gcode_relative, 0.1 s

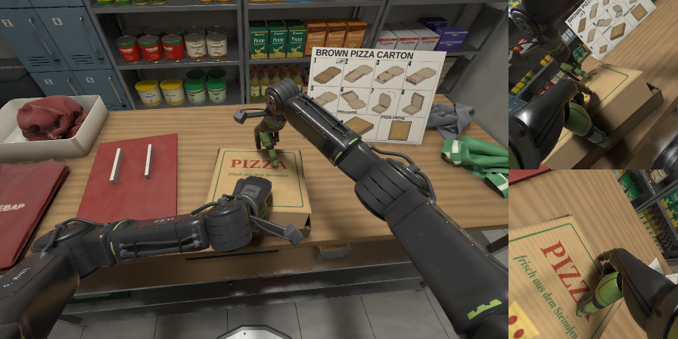R 602 -39 66, -31 -13 -94, 87 36 -34, 74, tips 15 -12 123, 15 110 122, 6 43 74, -10 40 66, -21 39 60. L 417 -19 80, 24 -9 -97, -93 28 -26, 71, tips 15 14 122, 15 -100 125, 6 -43 75, -10 -40 66, -22 -39 59. Base. Head 0 49. Camera 102 1 577, 66 0 -75, 0 -100 0

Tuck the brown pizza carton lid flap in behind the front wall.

T1 G91 G1 X0.1 Y-0.3 Z-0.5 A0.0 B0.0 C0.0 S57.4
T2 G91 G1 X3.6 Y-0.4 Z0.6 A0.0 B-0.4 C0.1 S49.8
